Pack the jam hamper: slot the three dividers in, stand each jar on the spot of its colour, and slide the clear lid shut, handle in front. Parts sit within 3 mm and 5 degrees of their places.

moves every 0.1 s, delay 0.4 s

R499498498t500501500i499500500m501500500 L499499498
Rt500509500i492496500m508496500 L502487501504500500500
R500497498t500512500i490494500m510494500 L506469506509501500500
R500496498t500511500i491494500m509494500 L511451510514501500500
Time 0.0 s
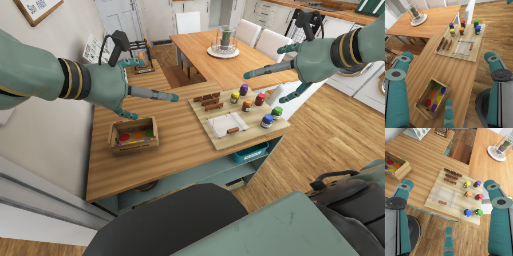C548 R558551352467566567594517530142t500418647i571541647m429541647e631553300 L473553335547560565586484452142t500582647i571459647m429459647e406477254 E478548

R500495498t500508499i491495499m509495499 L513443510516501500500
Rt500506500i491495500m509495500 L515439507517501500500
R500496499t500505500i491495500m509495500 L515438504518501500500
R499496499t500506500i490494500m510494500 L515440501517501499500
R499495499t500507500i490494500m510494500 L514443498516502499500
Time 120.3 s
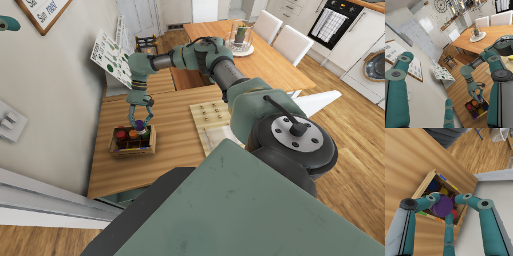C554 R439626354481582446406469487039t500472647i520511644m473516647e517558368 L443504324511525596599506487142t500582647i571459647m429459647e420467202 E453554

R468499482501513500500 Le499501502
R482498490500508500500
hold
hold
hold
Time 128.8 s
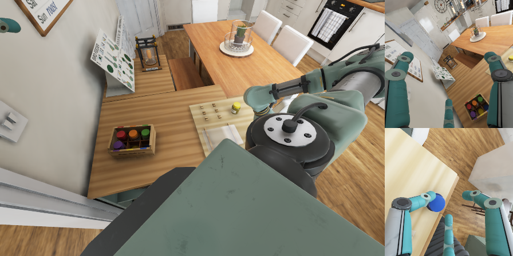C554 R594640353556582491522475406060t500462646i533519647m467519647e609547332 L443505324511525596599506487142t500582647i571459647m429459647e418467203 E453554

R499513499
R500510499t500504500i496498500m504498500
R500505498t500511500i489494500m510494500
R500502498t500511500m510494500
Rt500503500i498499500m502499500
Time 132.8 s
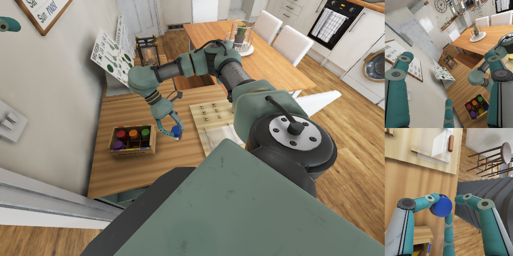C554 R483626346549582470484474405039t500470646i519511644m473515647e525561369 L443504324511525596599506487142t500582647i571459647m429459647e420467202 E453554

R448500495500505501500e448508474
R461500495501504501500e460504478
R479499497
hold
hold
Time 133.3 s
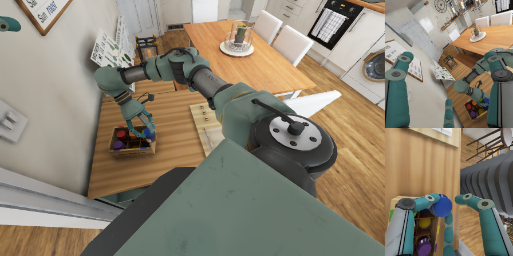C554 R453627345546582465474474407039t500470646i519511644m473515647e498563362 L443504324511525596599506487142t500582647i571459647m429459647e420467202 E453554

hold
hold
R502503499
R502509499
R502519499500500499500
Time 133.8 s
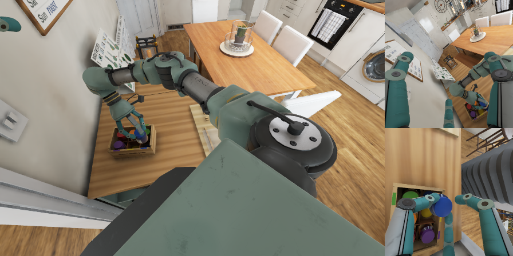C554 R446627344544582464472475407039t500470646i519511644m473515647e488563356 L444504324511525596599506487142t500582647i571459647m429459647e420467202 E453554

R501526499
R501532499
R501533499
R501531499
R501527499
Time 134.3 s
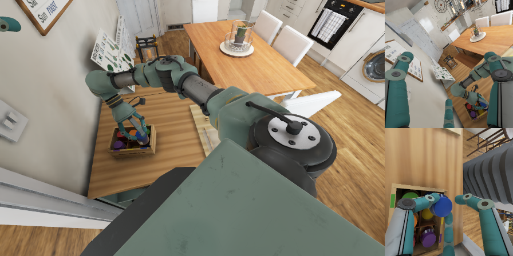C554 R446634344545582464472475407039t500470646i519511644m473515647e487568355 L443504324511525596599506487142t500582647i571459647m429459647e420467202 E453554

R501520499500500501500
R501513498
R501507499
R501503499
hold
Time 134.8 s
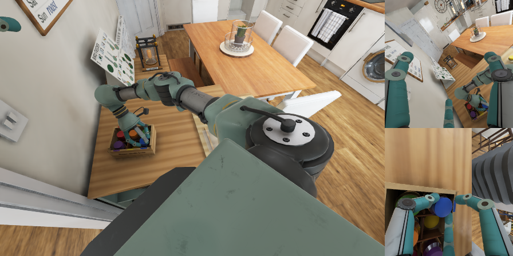C554 R446647344545582464472475407039t500470646i519511644m473515647e486576351 L444504324511525596599506487142t500582647i571459647m429459647e420467202 E453554

Rt500504499m505495498
Rt500501500m502498500
R502498498t500499500i501500500m499500500
R502497498t500498500i502501500m498501500
R502496498t500497500i504502500m496502500
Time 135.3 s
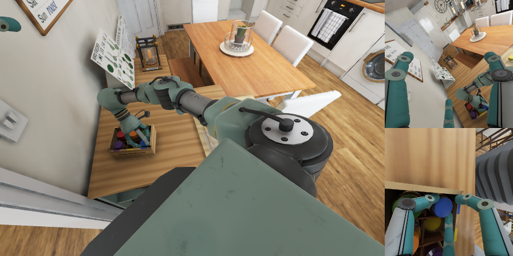C554 R446650344544582464472474408039t500470646i519511644m473515647e485579350 L444504324511525596599506487142t500582647i571459647m429459647e420467202 E453554

Rt500496500i504503500m496502500
Rm497501500
hold
Rt500498500
hold
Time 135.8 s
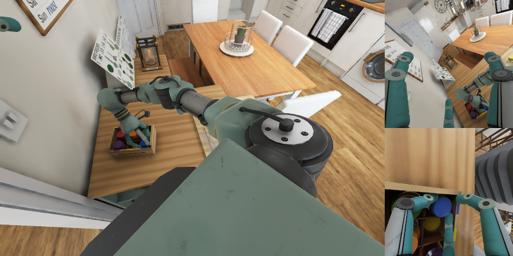C554 R446650344544582464472474408045t500467646i521512644m471516647e485579350 L443504324511525596599506487142t500582647i571459647m429459647e420467202 E453554

hold
Rt500498500
R502499500
R503498500
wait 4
R500494502
R497487505t500497501
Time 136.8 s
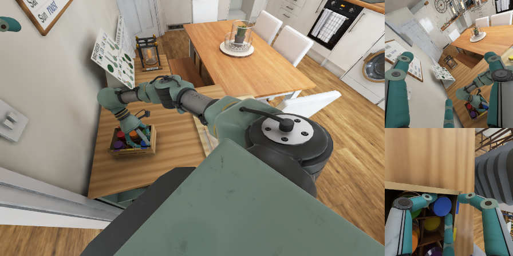C554 R446649344544582464472474407049t500465646i524514644m469517647e486579350 L444504324511525596599506487142t500582647i571459647m429459647e421467202 E453554

R491475509
R489467513t500500501i504502501
R503467520504502500500t500502500i505503502
R522474524507504500500i506503502m500501500
R543485527510506500500
R554493526511507500500t500498500i505502501m498502500
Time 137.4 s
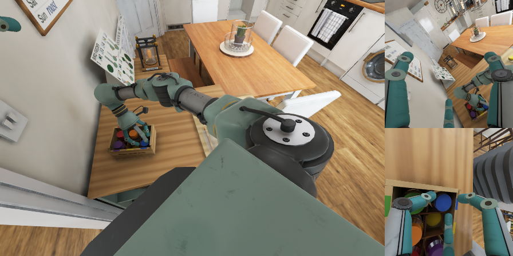C554 R444644347544582464472474408051t500463647i524514644m469517647e484576350 L444504324511525596599506487142t500582647i571459647m429459647e420467202 E453554

R560498526512507500500
R560500525512507499500
R559500525512507499500
R558500525512507499500i501501500
R558500525512507500500
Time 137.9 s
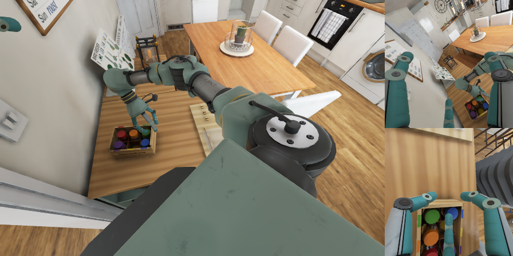C554 R458636358542586471465486407057t500464647i531518647m468518647e498568360 L444504324511525596599506487142t500582647i571459647m429459647e420467202 E453554

R559501525512507500500
R559500524512507500500
R559500524512507500500
R559500524512507500500
R558500525512507500500
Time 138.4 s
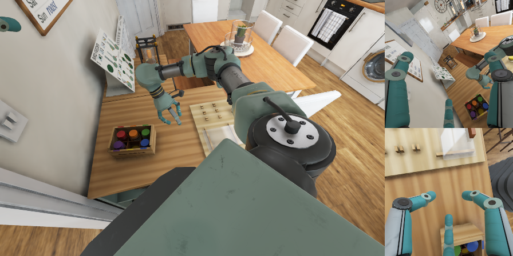C554 R487637371540591485454506411060t500463647i533519647m467519647e531564369 L443504324511525596599506487142t500582647i571459647m429459647e420467202 E453554

R558500525512507499500
R558500525512507499500
R558500524512507500500
R559500524512507500500
R558500525513507500500
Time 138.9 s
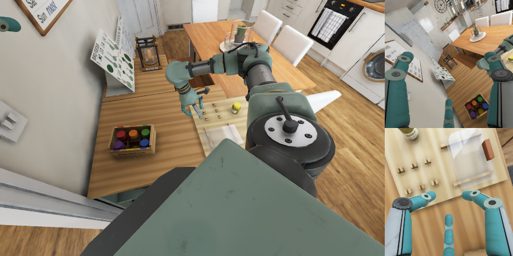C554 R511638382538592497445520419060t500463647i533519647m467519647e551563368 L443504324511525596599506487142t500582647i571459647m429459647e419467202 E453554

R559500525513507500500
R558500525512507500500
R558500524512507500500
R557500524512507500500
R555500523512507499500
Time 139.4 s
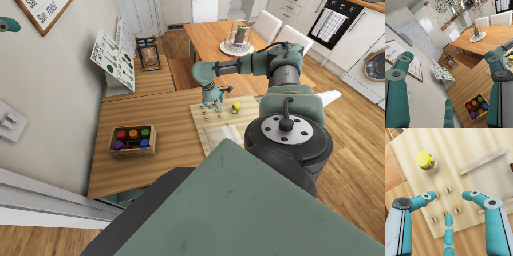C554 R537639394539591510437535431060t500463647i533519647m467519647e572560362 L443504324511525596599506487142t500582647i571459647m429459647e419467202 E453554

R546499519510506499500
R534499514508504500500
R519499507
hold
R501498499501500500500
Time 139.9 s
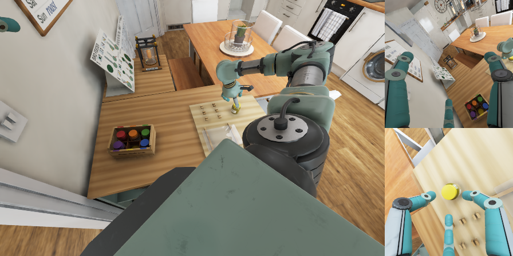C554 R563640406542588522430546446060t500463647i533519647m467519647e587556354 L443504324511525596599506487142t500582647i571459647m429459647e419467202 E453554

hold
hold
hold
hold
hold
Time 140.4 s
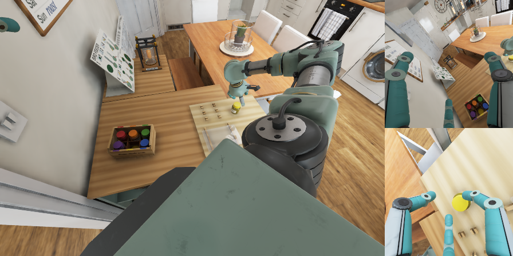C554 R570640409542587525429549450060t500463647i533519647m467519647e590554352 L443504324511525596599506487142t500582647i571459647m429459647e419467202 E453554

R499498498
hold
R498498498
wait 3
R500505499
R500512499
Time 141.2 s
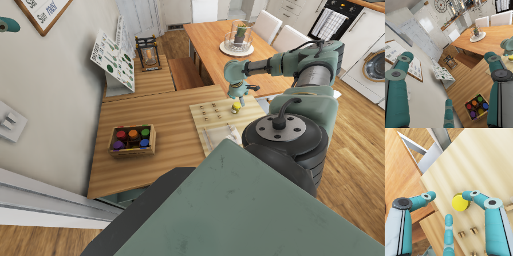C554 R570640409542587526429549450060t500463647i533519647m467519647e590554352 L443504324511525596599506487142t500582647i571459647m429459647e419467202 E453554

R500518499
R500518498
R500514498
R500510498t500504500i496498500m504498500
R500505499t500512500i489494500m511494500
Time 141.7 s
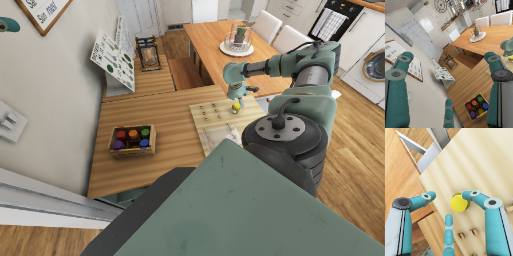C554 R570643409542587525429549450060t500463647i533519647m467519647e589555352 L443504324511525596599506487142t500582647i571459647m429459647e419467202 E453554

Rt500512500i489494500
Rt500502499i497498499m502499499
R500499498t500502498i495497497m505497497
Rt500502499i493497497m507497497
Rt500504499i492496498m508496498
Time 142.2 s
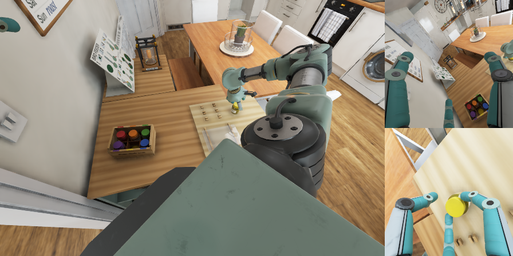C554 R570649409542587526429549450047t500470647i528516647m472516647e587557354 L443504324511525596599506487142t500582647i571459647m429459647e419467202 E453554

Ri493497498
hold
Rt500501500
R500495499
R500485499m507498498
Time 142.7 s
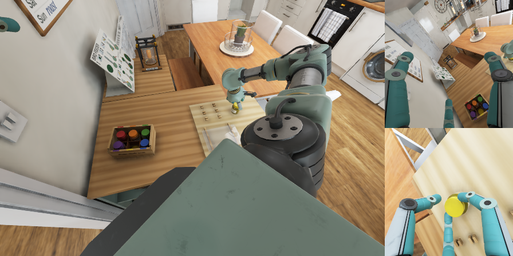C554 R569649409542587526429549450040t500475645i526513646m474513646e587558354 L443504324511525596599506487142t500582647i571459647m429459647e419467202 E453554

R500472499
R500455498
R497445496
R484448490500504500500
R468461483500509500500
R453477477500513500500
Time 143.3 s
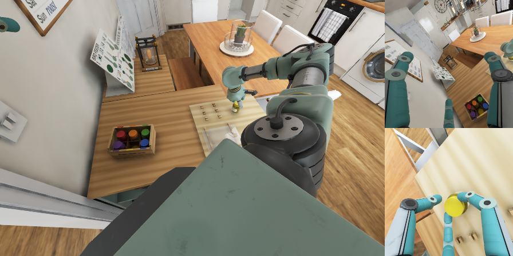C554 R569645409542587526429549450039t500476645i526513646m474513646e588556353 L443504324511525596599506487142t500582647i571459647m429459647e419467202 E453554

R445489474500515499500
R441496473500515499500e460512525
R441498472500516500500
R442497471500516500500
R443497470500516500500
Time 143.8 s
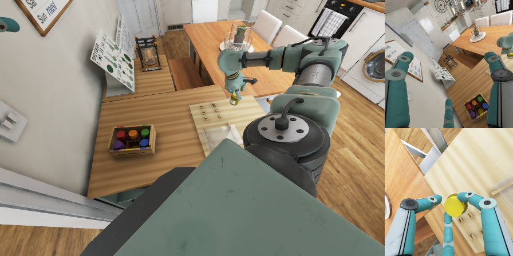C554 R560626405544587522424549457039t500476645i526513646m474513646e589553353 L443504324511525596599506487142t500582647i571459647m429459647e418467202 E453554

R443497470500516500500
R443497471500516500500
R442498471500516500500
R442498472500516500500
R442498471500516500500
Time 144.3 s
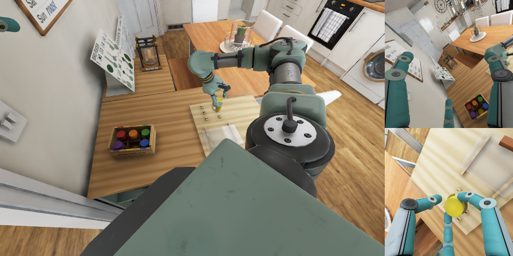C554 R534626392548587511416549476039t500476645i526513646m474513646e570557363 L443504324511525596599506487142t500582647i571459647m429459647e419467202 E453554

R443498471500516500500
R443499471500516500500
R443499471500516501500
R443499471500516501500
R442499471500516501500
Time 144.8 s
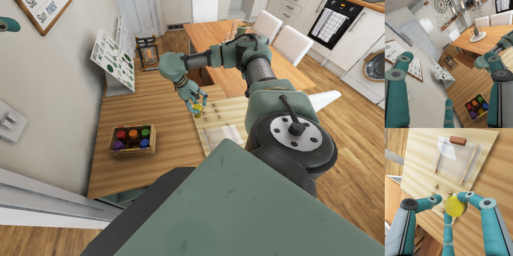C554 R508626380550587499413550497039t500476645i526513646m474513646e546557370 L443504324511525596599506487142t500582647i571459647m429459647e419467202 E453554

R442500471501515500500e444504489
R443500471501515500500
R443500471500515501500
R443500471500516501500
R443501471500516501500
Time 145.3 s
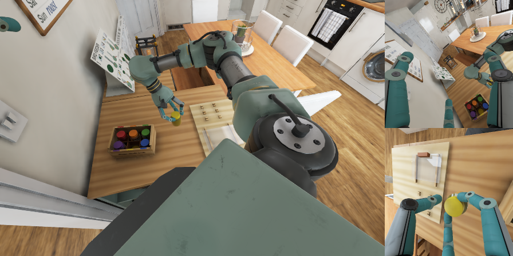C554 R481626367548587486415549519039t500476645i526513646m474513646e521555369 L443504324511525596599506487142t500582647i571459647m429459647e420467202 E453554

R444501471500516500500
R444500471500515501500
R446500473501514501500
R455500477501512501500
R468500482500510501500
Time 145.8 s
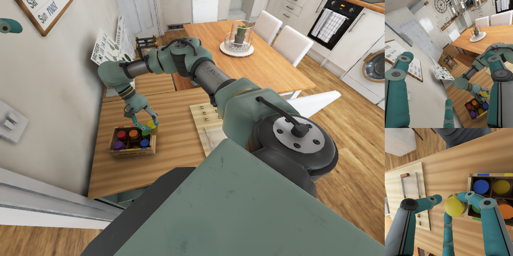C554 R455628354543587475423550539039t500476645i526513646m474513646e498557362 L444505324511525596599506487142t500582647i571459647m429459647e420467202 E453554

R483499490
hold
R501498499
hold
hold
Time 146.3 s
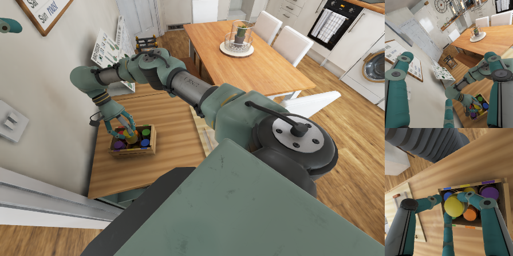C554 R432629344537587467432549555039t500476645i526513646m474513646e479559350 L444505324511525596599506487142t500582647i571459647m429459647e420467203 E453554

hold
hold
hold
hold
hold
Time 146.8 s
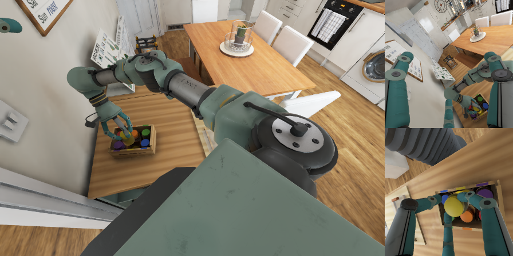C554 R430629342535587466433549556039t500476645i526513646m474513646e477559349 L444505324511525596599506487142t500582647i571459647m429459647e420467202 E453554

hold
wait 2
R501503499501500500500
R501508499
R502518499
R501526499
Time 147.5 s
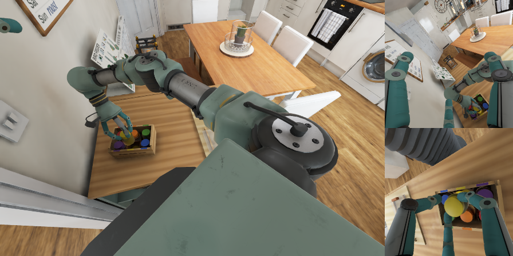C554 R430629343535587466433549556039t500476645i526513646m474513646e477559349 L444505324511525596599506487142t500582647i571459647m429459647e420467202 E453554

R501531499
R501532499
R502530500e492530484
R502527499
R503520499
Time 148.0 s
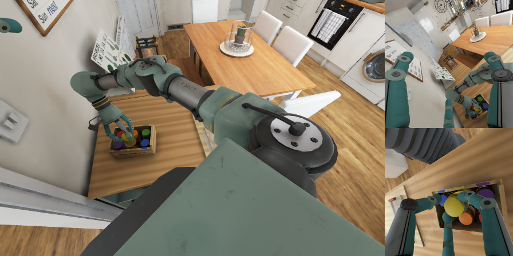C554 R430635343536587467433549556039t500476645i526513646m474513646e476563348 L444505324511525596599506487142t500582647i571459647m429459647e420467202 E453554

R502513499
R501506499
R502503499
hold
hold
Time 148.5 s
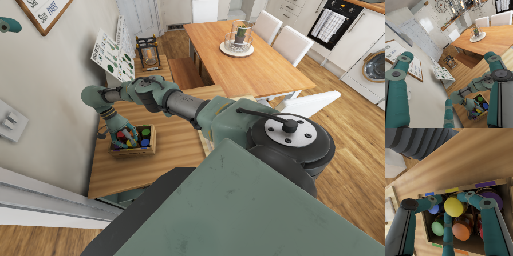C554 R431649343536587466433549556039t500476645i526513646m474513646e474575341 L444504324511525596599506487142t500582647i571459647m429459647e420467202 E453554

Rt500497501i496500499m504500499
R502496498t500492501i501503500m499503500
Rt500489501i504505500m496505500
R502495498i505505500
Rm496504500
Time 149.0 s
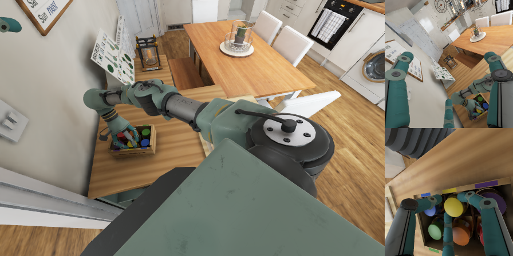C554 R431651343536587467433549556039t500476645i526513646m474513646e473576341 L444504324511525596599506487142t500582647i571459647m429459647e420467202 E453554

Ri502501500
hold
hold
hold
R503499499
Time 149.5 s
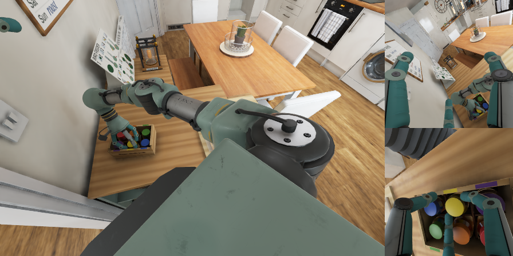C554 R430650343536587467433549556054t500465646i530518646m470517646e473575342 L444504324511525596599506487142t500582647i571459647m429459647e420467202 E453554

R504499499
Rm500501500
hold
R502498499m501500500
Rm501499500
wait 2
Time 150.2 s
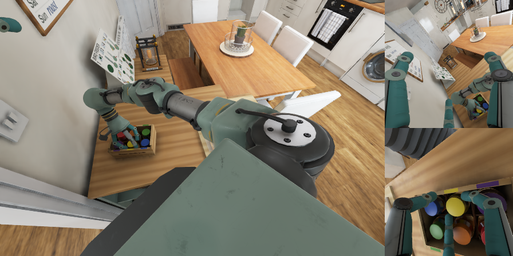C554 R431650343536587467433549556056t500465646i531518646m468518646e474575342 L443504324511525596599506487142t500582647i571459647m429459647e420467202 E453554

R502493500
R502487503
R503474507
R504464512501501500500
R508462516504502503500
R514468519509503506500
R520478521513504509500
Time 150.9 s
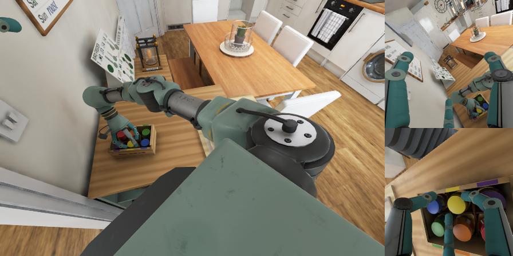C554 R431646344536587467433549556055t500465646i531518646m469518646e475573344 L444504324511525596599506487142t500582647i571459647m429459647e420467202 E453554

R523484522515505511500t500503500i497499500m503498500
R524488521516506512500t500504500i496498500m504498500
R525490521516506513500t500504500m504498500
R526492520516506513500t500504500i496498500m504498500
R529494521516506513500t500504500i496498500m504498500
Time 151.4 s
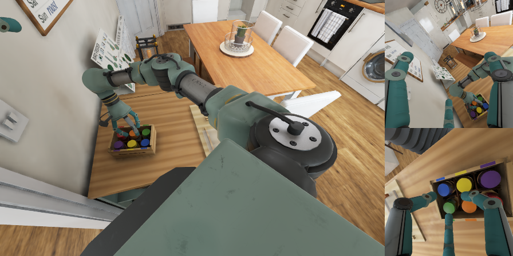C554 R437634353526594479432533565054t500465646i531518646m470517646e491562358 L444504324511525596599506487142t500582647i571459647m429459647e420467202 E453554

R532496519516507513500t500504500i496498500m503498500
R535498518515507514500t500506498i491495497m509495497
R542501516514507514500t500501500i499499500m501499500
R550502515512508514500t500506498i492495497m509495497
R558503511510509512500t500498502i503501502m497502502
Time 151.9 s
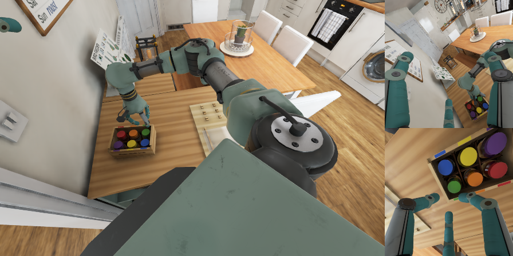C554 R448631364505600502436501577041t500472646i525515646m476514646e515558368 L443504324511525596599506487142t500582647i571459647m429459647e420467202 E453554

R563504505507509510500t500498501
R564505499503508507500m495503502
R564505493500508505500
R562504489497508502500
R562504485495508500500
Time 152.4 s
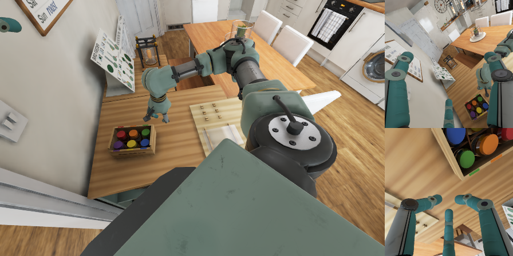C554 R468632371487597520447476582031t500475646i520512645m481511645e540560370 L443504324511525596599506487142t500582647i571459647m429459647e420467202 E453554

R561505482493507498500
R561507480491507496500
R559508479490506495500
R559509478490506495500
R558511477490506494500
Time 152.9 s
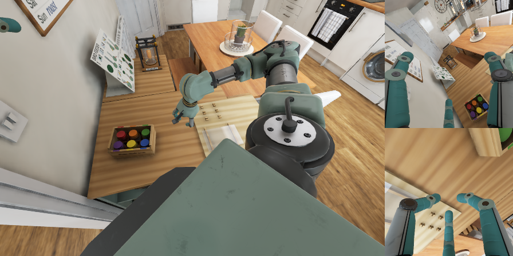C554 R496635367484597520459475588038t500473646i523513647m477514647e570559363 L443504324511525596599506487142t500582647i571459647m429459647e419467202 E453554

R557513476489507493500
R556514475488506493500
R554514476489506493500
R545512480491505494500
R534509484493504495500
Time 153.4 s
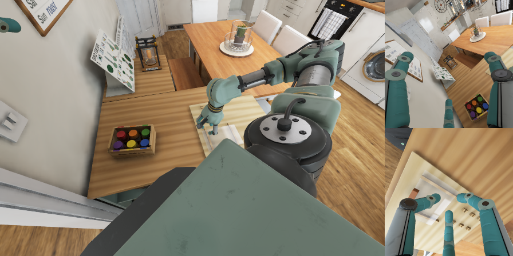C554 R523640357493600506467492594038t500473646i523513647m477514647e590554352 L443504324511525596599506487142t500582647i571459647m429459647e419467203 E453554

R519505490496502497500
R509501495
hold
hold
hold
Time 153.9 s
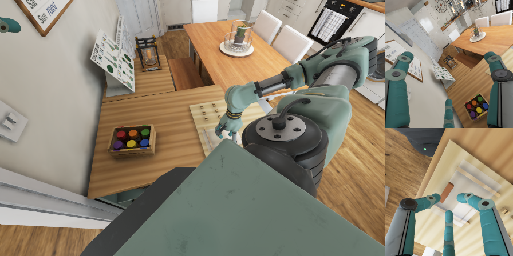C554 R544646348502600491475509596038t500473646i523513647m477514647e600548343 L443504324511525596599506487142t500582647i571459647m429459647e418467203 E453554

hold
hold
R499499499
R498499499
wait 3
R499505497499501500500
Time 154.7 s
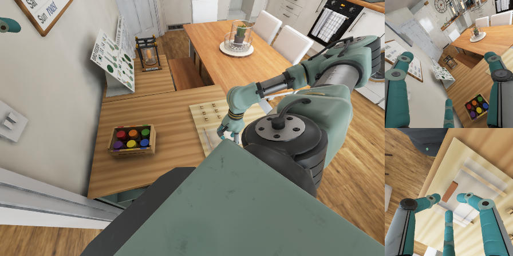C554 R545646347503600491475510596038t500473646i523513647m477514647e601548342 L443504324511525596599506487142t500582647i571459647m429459647e418467203 E453554

R498512496
R498518497
R499518498
R500518498
R501517498t500504500i496498500m504497500
